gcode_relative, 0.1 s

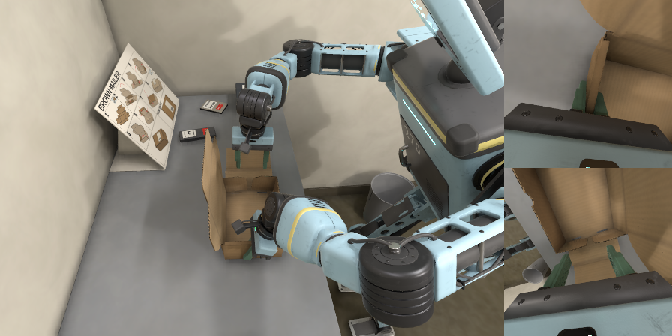R 539 -104 133, 3 1 -100, 100 -9 3, 67. L 568 126 24, 40 -1 -92, -3 -100 0, 9. Base. Camera 591 560 801, -6 -69 -72, -100 8 0

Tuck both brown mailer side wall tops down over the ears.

T1 G91 G1 X-0.6 Y-6.9 Z3.1 A2.0 B0.3 C-6.1 S67.3
T2 G91 G1 X0.0 Y0.0 Z0.0 A0.0 B0.0 C0.0 S8.1
